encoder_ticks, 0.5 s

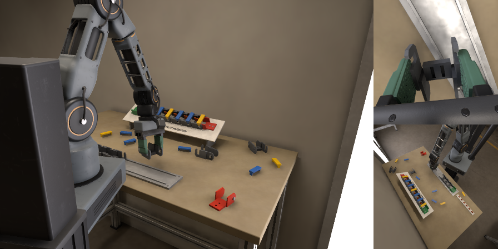R joints 25 17 137 -21 34 -57, 307 -154 89, -17 -14 -98, -77 64 5, 55. Torso joints 566. Base. Camera -558 -397 489, 94 13 -33, 15 -99 3
2328,2243,3603,1815,2433,1397,55,566,0,0,2048

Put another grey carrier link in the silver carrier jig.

2105,2210,3665,1824,2422,1404,46,566,0,0,2048
